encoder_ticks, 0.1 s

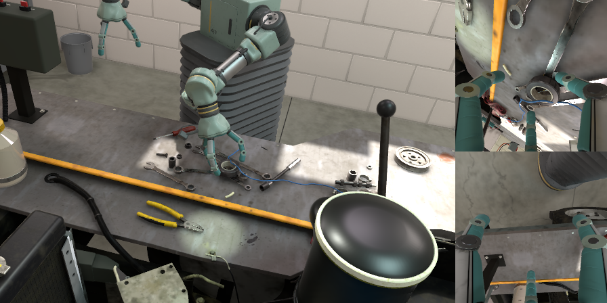R joints 114 25 -97 90 -107 114 117, 508 -107 206, 0 0 -100, 0 100 0, 142, tips 0 -82 147, 71 41 147, -71 41 147. L joints 57 -6 41 95 65 133 159, 495 487 51, -3 47 -88, 5 -88 -47, 95, tips 0 53 147, 49 -28 147, -49 -28 147. Torso joints 259. Camera 1146 1161 796, -56 -57 -60, -75 65 9
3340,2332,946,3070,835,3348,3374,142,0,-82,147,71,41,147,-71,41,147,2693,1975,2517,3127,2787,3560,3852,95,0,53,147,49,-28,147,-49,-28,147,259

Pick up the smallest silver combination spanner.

3340,2332,946,3070,835,3348,3375,142,0,-82,147,71,41,147,-71,41,147,2725,1978,2538,3131,2774,3556,3792,79,0,48,147,39,-23,146,-39,-23,146,259
